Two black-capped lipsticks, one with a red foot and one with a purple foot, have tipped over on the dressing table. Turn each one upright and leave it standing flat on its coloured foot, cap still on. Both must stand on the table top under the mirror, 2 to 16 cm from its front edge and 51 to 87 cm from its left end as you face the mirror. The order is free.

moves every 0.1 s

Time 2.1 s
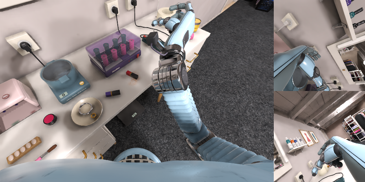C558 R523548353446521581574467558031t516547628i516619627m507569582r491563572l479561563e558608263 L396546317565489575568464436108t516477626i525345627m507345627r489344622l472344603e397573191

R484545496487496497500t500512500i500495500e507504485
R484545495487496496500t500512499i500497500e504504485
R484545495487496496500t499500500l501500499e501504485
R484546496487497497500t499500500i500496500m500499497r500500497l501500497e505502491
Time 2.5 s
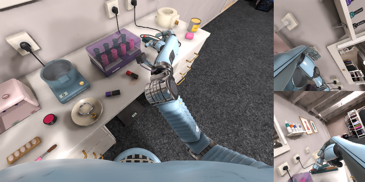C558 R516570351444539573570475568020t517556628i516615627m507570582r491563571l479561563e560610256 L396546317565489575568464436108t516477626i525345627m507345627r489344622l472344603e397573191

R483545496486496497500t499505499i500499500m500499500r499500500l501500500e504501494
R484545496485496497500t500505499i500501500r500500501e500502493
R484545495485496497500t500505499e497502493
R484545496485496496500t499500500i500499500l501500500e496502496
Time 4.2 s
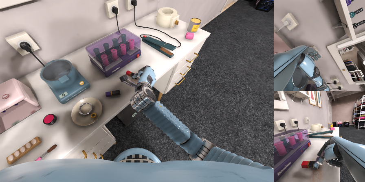C558 R501616349443570543560500580013t517562627i516615627m507569582r491563572l480561563e560611254 L396546317565489575568464436108t516477626i525345627m507345627r489344622l472344603e397573191

R494521503e500500499
R497514502
R499507501
hold
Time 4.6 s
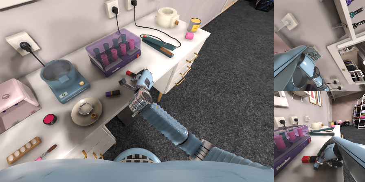C558 R500621350443570543560500580013t517562627i516615627m507569582r491563572l480561563e559611254 L396546317565489575568464436108t516477626i525345627m507345627r489344622l472344603e397573191

hold
R500501501t499504499i500495500
R499502501
Rt499504499i500495500
R500500500t499505501i500495500
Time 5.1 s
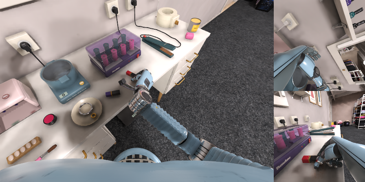C558 R499622350443570543560500580008t517565627i516610628m507570581r491563572l480561563e559611254 L396546317565489575568464436108t516477626i525345627m507345627r489344622l472344603e397573191

Rt499505501i500495500
Rt499504500i500495500
Rt499505499i500495500
Ri500495500
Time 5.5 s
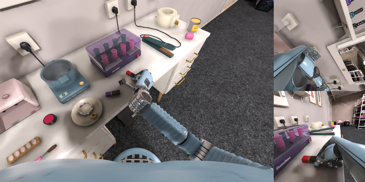C558 R499622350443570543560500580000t517571627i516606628m507569582r491563572l480561563e559611254 L396546317565489575568464436108t516477626i525345627m507345627r489344622l472344603e397573191

Rt499502500i500499499
Ri501495499m501500498r499500498l500500498
Rt499503499i502491498m501499496r500499496l501500496
R500497500t499505498i502489497
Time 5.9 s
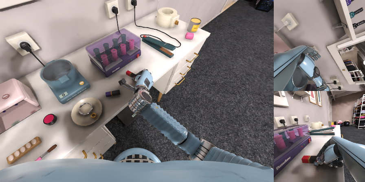C558 R499622350443570543560500580000t518573627i517605627m507567581r491563570l479561561e559611254 L396546317565489575568464436108t516477626i525345627m507345627r489344622l472344603e397573191

R501489500i501490498m501499496r500500496l501500496
R501481501499499497500t498509497i501488498m501499496r499500496l501500497
R501478502498496490500t498509496r499500496l501500497
R501479504497494485500m501499496r500500496l501500497
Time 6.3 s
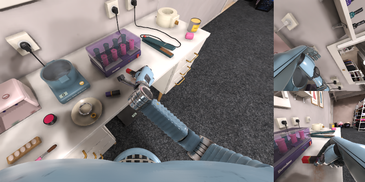C558 R500615350447574541558497582000t518573627i517603627m507566581r491562565l479561557e559610258 L396546317565489575568464436108t516477626i525345627m507345627r489344622l472344603e397573191

R501482505497493483500r500500496l500500497e504489527
R502483505497493482500e504488528
R502485505497493482500m501499496r499501497l500500497e503488526
R502487505497493482500
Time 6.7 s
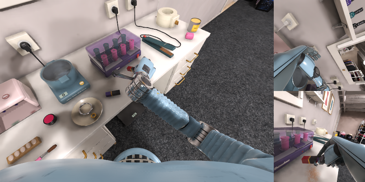C558 R501608352465588532547487587000t518573627i516604627m507565580r491562561l479561553e560605269 L396546317565489575568464436108t516477626i525345627m507345627r489344622l472344603e397573191

R503488506497493482500
R503490507497493483500m501499496r500502499l500501498
R503492507497493483500
R503493506497493483500
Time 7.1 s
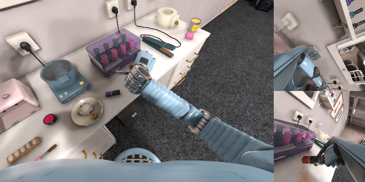C558 R503604355487596526532480592000t518573627i517604627m507565580r491563558l478562551e561600278 L396546317565489575568464436108t516477626i525345627m507345627r489344622l472344603e397573191

R503495506497493483500r499501499e503485520
R504496507497494483500e504484519
R504497507496494483500
R503498506496493483500
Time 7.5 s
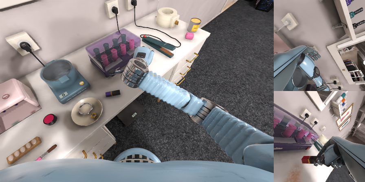C558 R506603357510597520517478596000t518573627i517603627m507565580r490564558l478562551e562593286 L396546317565489575568464436108t516477626i525345627m507345627r489344622l472344603e397573191

R503500505497493483500
R502501505497493482500
R502502505497493482500
R502503504497493483500
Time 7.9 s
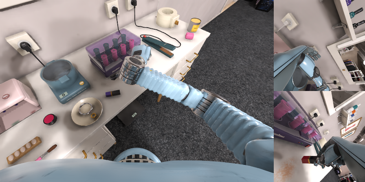C558 R508603360535592518501480598000t518573627i517603627m507565580r490564558l478562551e562588292 L396546317565489575568464436108t516477626i525345627m507345627r489344622l472344603e397573191

R502504503497493483500
R501504503497493483500
R500506502497493483500e499489510
R499506502497494484500
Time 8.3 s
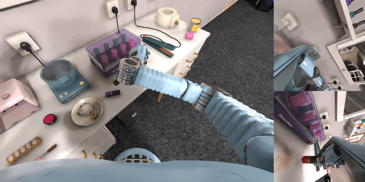C558 R510605361556580519486487598000t518573627i517603627m507565580r490564558l478562551e562584296 L396546317565489575568464436108t516477626i525345627m507345627r489344622l472344603e397573191

R499505501497495487500
R499504500498496491500
R500501499499498495500
R500500499500499499500
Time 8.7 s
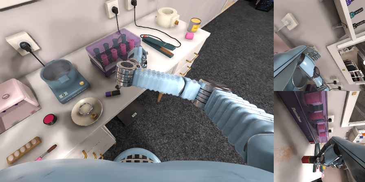C558 R510606361567572520479492597000t518573627i517603627m507565580r490564558l478562551e561581298 L396546317565489575568464436108t516477626i525345627m507345627r489344622l472344603e397573191

R500500500
hold
hold
R500503500496500501500
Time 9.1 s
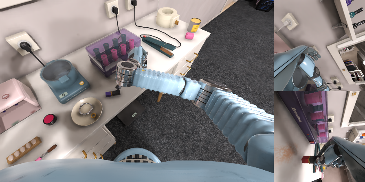C558 R510606362566572521478492597000t518573627i517603627m507565580r490564558l478562551e561582297 L396546317565489575568464436108t516477626i525345627m507345627r489344622l472344603e397573191

R500506501494500502500
R501507501496500502500
R501506501
R501503500500500500500
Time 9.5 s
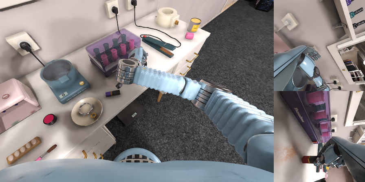C558 R510609362565574516478497598000t518573627i517603627m507565580r490564558l478562551e561582297 L396546317565489575568464436108t516477626i525345627m507345627r489344622l472344603e397573191

R500502500
hold
hold
hold
R500500500t498504499i501494499m500499498
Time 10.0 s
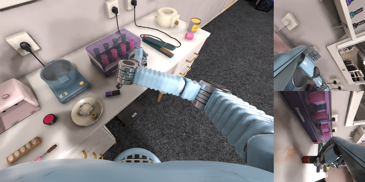C558 R510610362565574516478497598000t518573627i517603627m507565580r490564558l478562551e561582297 L396546317565489575568464436108t516477626i525345627m507345627r489344622l472344603e397573191

R500501500t499500500i500499500m500499500
Rt500498500i500502500m500500499
Rt500497501i500504500m500500499
Rt500493500i500510500m501502500r500500502l500500502
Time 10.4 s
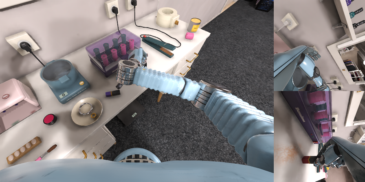C558 R510610362565574517478497598000t519570627i516606627m506565580r490564558l478562551e561582297 L396546317565489575568464436108t516477626i525345627m507345627r489344622l472344603e397573191

R501499500t499492499i500510500m501502500r501496505l502497505
R502492500t498494500i500506500m501502500r500499508l501500505
R502485500t498499501m500502501r500500505l502498505
R501479497499500504500t499502499m500502501r500500503l501500506
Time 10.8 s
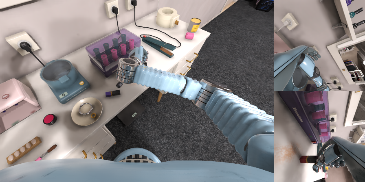C558 R510607362565574517478497598016t517560629i516615627m507569581r491562565l479561557e561581297 L396546317565489575568464436108t516477626i525345627m507345627r489344622l472344603e397573191

R499477493498500508500t499502498r500500503l501500505
R494483490497501513500t499502498e503499500
R489491488497501516500m500499500r500500503l501501502
R486496486497501517500r500500503
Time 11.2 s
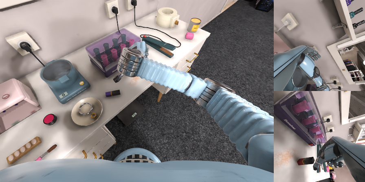C558 R507600358550586513479497598014t517562627i516615627m507570582r491562568l479560562e563582297 L396546317565489575568464436108t516477626i525345627m507345627r489344622l472344603e397573191

R485498484496501517500r500500503
R485499483496501518500r500501502
R485501481497500518500
R485501480497500517500
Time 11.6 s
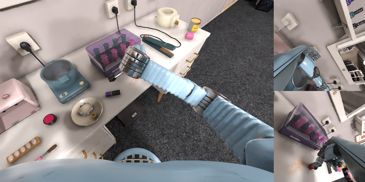C558 R499600350525597508481497598013t517563627i516615627m507570582r491563571l479561563e562588292 L396546317565489575568464436108t516477626i525345627m507345627r489344622l472344603e397573191

R485502480496501517500
R486502481496501518500
R487502481497500518500
R488503480497500517500e503515480
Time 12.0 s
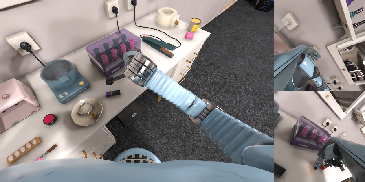C558 R491601341498600503482497598013t517563627i516615627m507570582r491563571l480561563e561596283 L396546317565489575568464436108t516477626i525345627m507345627r489344622l472344603e397573191

R488504481496501517500
R489504482496501518500
R491504483497500518500
R493505484497500518500
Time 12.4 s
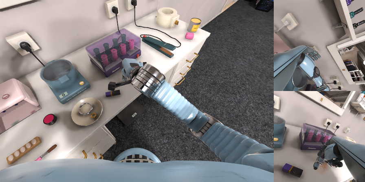C558 R485602333471596497484498599013t517563627i516615627m507570582r491563571l480561563e563603272 L396546317565489575568464436108t516477626i525345627m507345627r489344622l472344603e397573191

R494506486496500517500
R495506488496501517500
R497506490497501518500
R500506492497500518500
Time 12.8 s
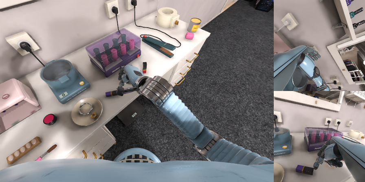C558 R482605327447585493485499599013t517563627i516615627m507570582r491563571l480561563e566608258 L396546317565489575568464436108t516477626i525345627m507345627r489344622l472344603e397573191

R502506494497500517500e514504471
R502506497497501515500e512502477
R503505499498501511500
R502502500499500506500
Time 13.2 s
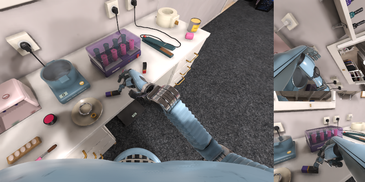C558 R482606325430571490486500599013t517563627i516615627m507570582r491563571l480561563e571610248 L396547317565489575568464436108t516477626i525345627m507345627r489344622l472344603e397573191

hold
hold
R496512499
R492523498
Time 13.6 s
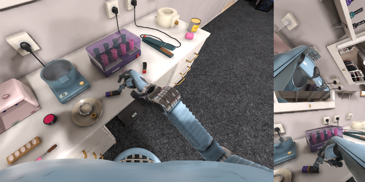C558 R481608326429569489485500599013t517563627i516615627m507570582r491563571l480561563e571610247 L396546317565489575568464436108t516477626i525345627m507345627r489344622l472344603e397573191

R490528498
R490526498
R493521498
R496513499
